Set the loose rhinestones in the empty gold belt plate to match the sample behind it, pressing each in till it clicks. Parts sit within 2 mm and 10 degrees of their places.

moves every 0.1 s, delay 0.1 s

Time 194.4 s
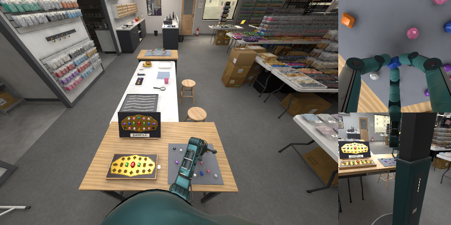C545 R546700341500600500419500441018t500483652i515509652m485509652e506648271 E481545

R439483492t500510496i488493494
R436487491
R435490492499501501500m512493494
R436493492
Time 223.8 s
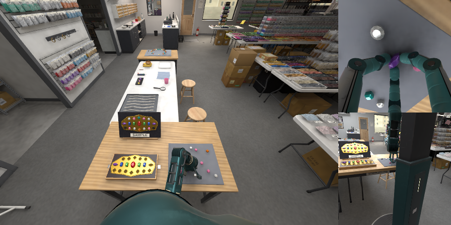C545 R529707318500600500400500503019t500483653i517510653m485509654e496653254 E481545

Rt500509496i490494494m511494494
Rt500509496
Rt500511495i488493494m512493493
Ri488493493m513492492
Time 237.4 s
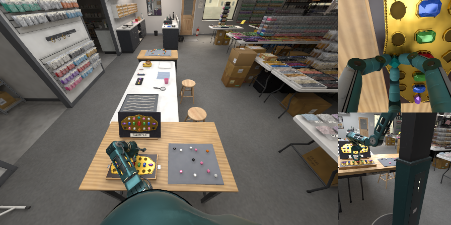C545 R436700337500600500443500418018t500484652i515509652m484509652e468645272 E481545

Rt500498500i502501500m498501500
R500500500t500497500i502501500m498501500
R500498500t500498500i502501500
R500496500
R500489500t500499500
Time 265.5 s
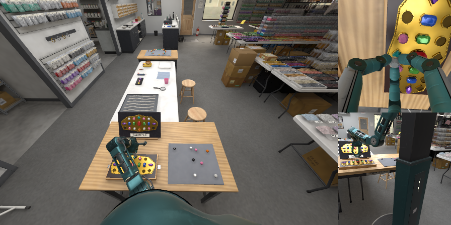C545 R435690338500600500457500410015t500485652i514508652m486508652e469645272 E481545

R459509493
R474509496500499501500
R488506498
hold
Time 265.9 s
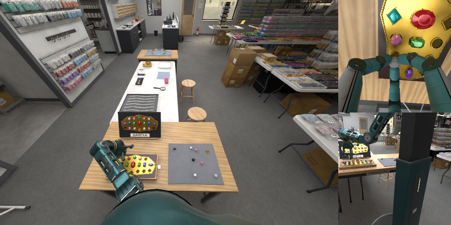C545 R417694335501600500458501409015t500485652i514508652m486508652e458639275 E481545

hold
hold
R500509500500501500500
R500517501500503500500
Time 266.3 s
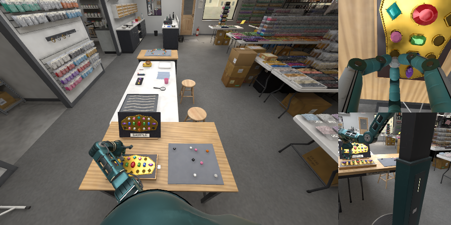C545 R416694335500600500458500409015t500485652i514508652m486508652e458639275 E481545

R501515501
R501508500
R501504500
hold
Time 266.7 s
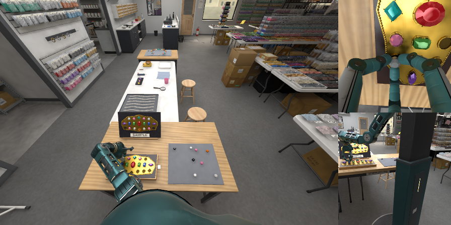C545 R417700335500600500456500410015t500485652i514508652m486508652e458639275 E481545

R500500500
hold
Rt500508497i490494495m510494495
Rt500503499i496498499m504498499
R500501500t500499500i501500500m499500500
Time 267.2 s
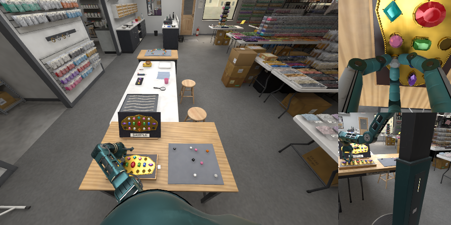C545 R417700335500600500456500410016t500485652i514508653m486508652e458639275 E481545

hold
R500501500t500498499i501501499m499501499
Rt500498499i502501499m498501499
R500500500t500497500i503502500m497502500
R500498500
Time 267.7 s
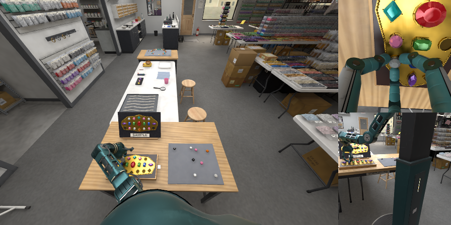C545 R416700335500600500456500410021t500482652i516509652m484509652e458639275 E481545

R500495500t500498500
R500489500t500498500
R500485500
R500489500
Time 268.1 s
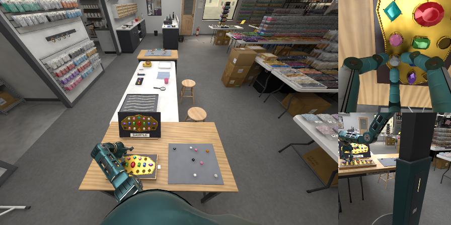C545 R416698335500600500456500410025t500479652i518511652m482511652e458639275 E481545

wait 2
R500500500
Rt500502500i498499500m502499500
Rt500504500i496498500m504498500
R500501500
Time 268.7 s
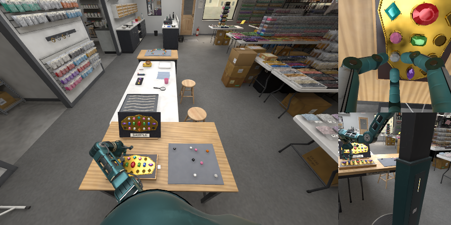C545 R416695335500600500456500410024t500480652i518510652m482510652e458639275 E481545

Rt500504500i496498500m504498500
R500501500t500504500i496498500m504498500
R500501500t500504500i496498500m504498500
R500502500t500504500i496497500m504498500
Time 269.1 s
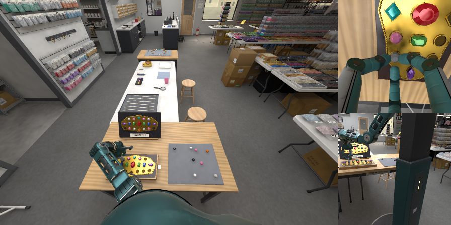C545 R416696335500600500456500410015t500484652i514508653m486508652e458639275 E481545

Rt500504500i496497500m504498500
R500502500t500504500i495497500m504497500
R500505500t500504501i495497500m504497500
R500508500t500504501i495497500m505497500
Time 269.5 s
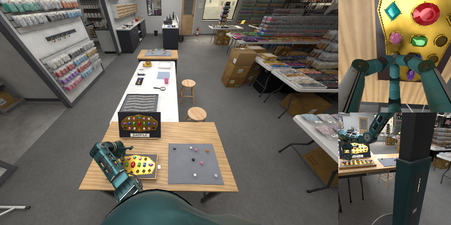C545 R416696335500600500456500410004t500489652i509505653m491505653e458639275 E481545

R500509500t500505500i499499499m501500499
R500512500t500505497i492495495m507496496
R500512500t500505496i490494494m508495495
R500511501
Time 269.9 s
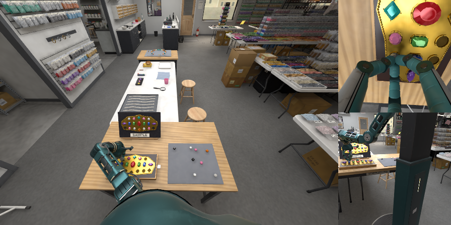C545 R416697336500600501456501410001t500493653i509505653m492505653e457639276 E481545

Ri490494495
hold
R500510501
R500503501t500497500i496498497m502499498
R502496501t500486501i508505499m491505499
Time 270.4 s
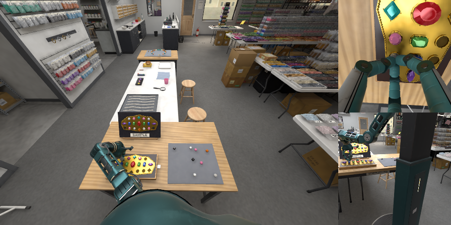C545 R416697335500600500456500410001t500493652i508505653m492505653e457639276 E481545

R508490502t500483501i516509500m483510500
R518486503500501500500t500482501i517510501m483510501
R535486506500502500500
R551489509500502500500
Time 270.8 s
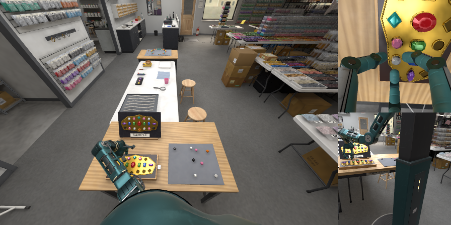C545 R424693336500600500455500411038t500472653i524514653m476514652e463642274 E481545

R559493511500503500500
R562495512499503500500
R563497513499503500500
R564498513500503499500
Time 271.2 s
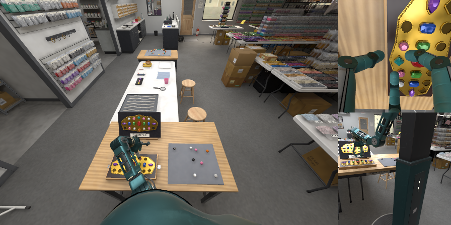C545 R446690340499600500452499412042t500471653i525515653m474515653e472646272 E481545

R564500511500503499500
R564500512501503499500
R564501512500503499500
R564502512500503499500
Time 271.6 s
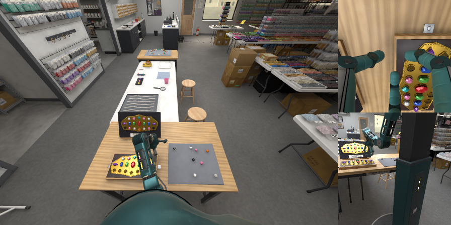C545 R476690346500600500448499415042t500471653i525515653m474515653e485649270 E481545

R563503512500503500500
R563503512501503500500
R563504513501503499500
R563506512500503499500
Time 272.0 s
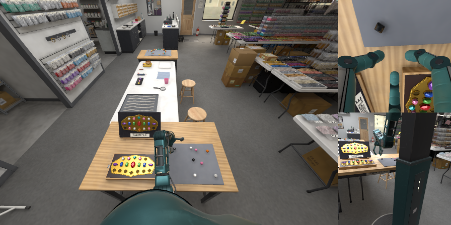C545 R503691351499600500444499417042t500471653i525515653m474515653e493649272 E481545

R563507512500503499500
R563508512501503499500
R560511511501503499500
R555514510501503500500
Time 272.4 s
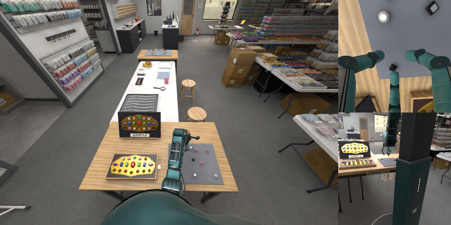C545 R529695356500600499440499420042t500471653i525515653m474515653e503646278 E481545

R540516508
R524515505500501499500
R509509502
R502503500
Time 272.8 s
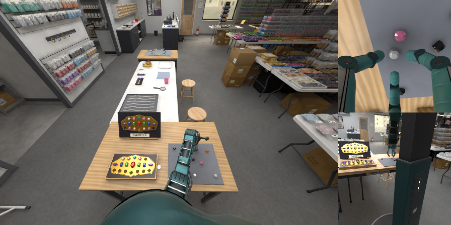C545 R541701358500600499439499421042t500471653i525515653m474515653e508643282 E481545

hold
hold
R499510500t500504500i497498500m503498500
R499519501t500509500i492495500m508496500
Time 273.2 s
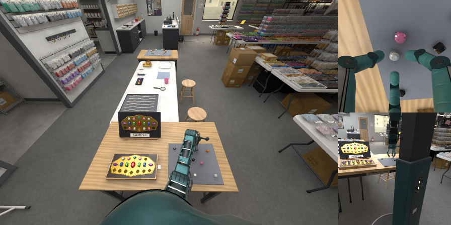C545 R541702358500600500439500421041t500472653i525514653m475515653e508643282 E481545

R499518500t500513500i489494500m511494500
R500509501t500511500i489494500m511494500
R500503500t500504498i495497498m505497498
Rt500507496i490494495m509495495
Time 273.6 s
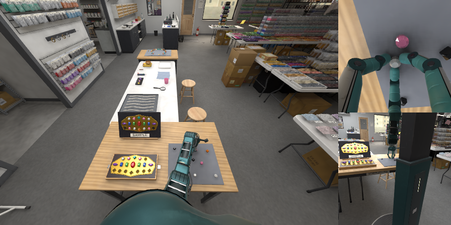C545 R541707358500600500439500421018t500484653i515509653m485509653e508643283 E481545

Rt500511494i486492492m513492492
Rt500511496
R499499500
R497491499
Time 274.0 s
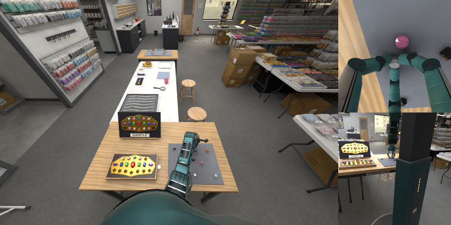C545 R541707358500600500439500421015t500485652i514508652m486508651e508643283 E481545

R492482498500499500500
R479475494500496500500
R464473489500493500500
R453475486500492500500
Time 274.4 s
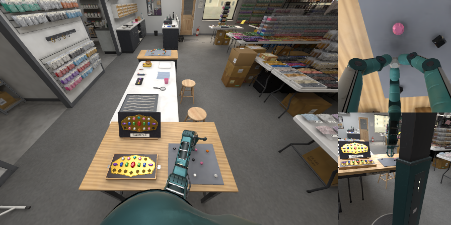C545 R534699356500600500442500419015t500485652i514508652m486508651e505644280 E481545

R447480485500491500500
R444486484499490501500
R442490484499490501500
R442493484499490501500
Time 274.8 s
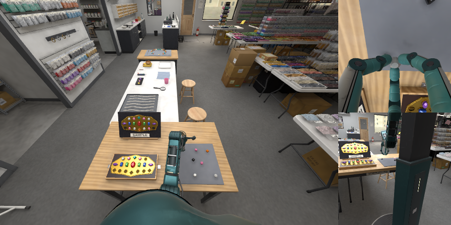C545 R513692350500600500453501412015t500485652i514508652m486508651e498649272 E481545

R442495484500490501500
R443497483500490500500
R442498483499490500500
R442500483499490501500
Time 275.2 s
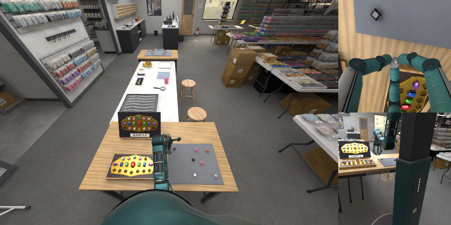C545 R489690343501600501466501406015t500485652i514508652m486508651e491651264 E481545

R443502484499490501500
R445505485500490501500
R449508486500491501500
R462510489500493501500
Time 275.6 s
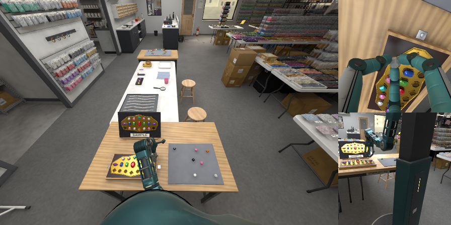C545 R463691336501600500482500402015t500485652i514508652m486508651e485652261 E481545

R476510493500496501500
R489507497499498501500
hold
hold
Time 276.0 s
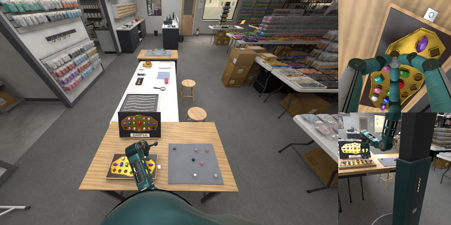C545 R456694334500600500486500401015t500485652i514508652m486508651e484652260 E481545

hold
R501508500500497500500
R501516501501494500500
R501515500
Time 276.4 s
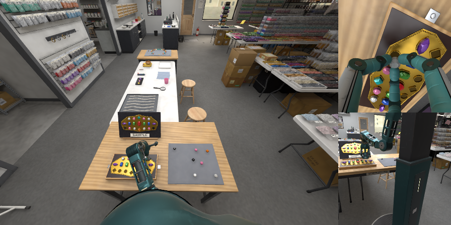C545 R456696334500600500489500401015t500485652i514508652m486508651e484652260 E481545

R500509500500498500500
hold
hold
R500500500
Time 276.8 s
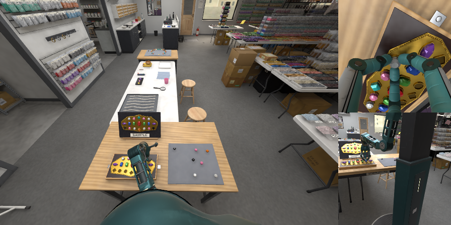C545 R456700334500600500492500400015t500485652i514508652m486508651e485652259 E481545

hold
Rt500508496i490494495m509495496
Rt500503499i497498499m503498499
R500501500t500499500i501500500m499500500
R500502500t500499500i501501500
Rt500498500i501501500m499501500
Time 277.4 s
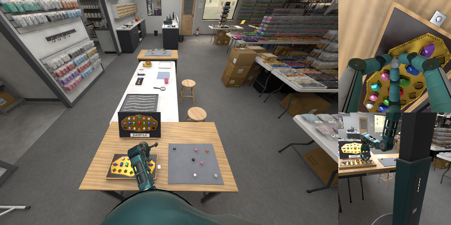C545 R456700334500600500492500400017t500484652i515509653m485509652e485652259 E481545

Rt500498500i502501500m498501500
R500499500t500497500i502501500m498501500
R500498500t500497500
R500495500
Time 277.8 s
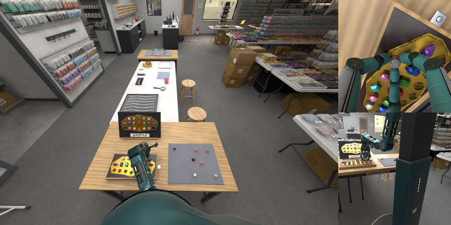C545 R456700334500600500492500400022t500481652i517510652m483510652e485652259 E481545

R500489500t500498500i501501500
R500485500
R500489500m499500500
R500496500
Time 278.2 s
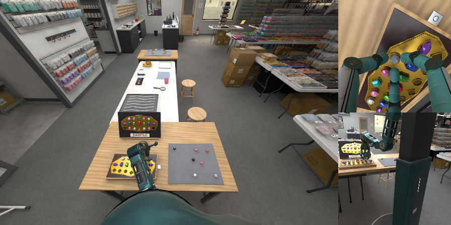C545 R456696334500600500492500400025t500479652i518510652m482510652e485652259 E481545

hold
hold
Rt500503500i498499500m502499500
R500501500t500505500i496498500m503498500
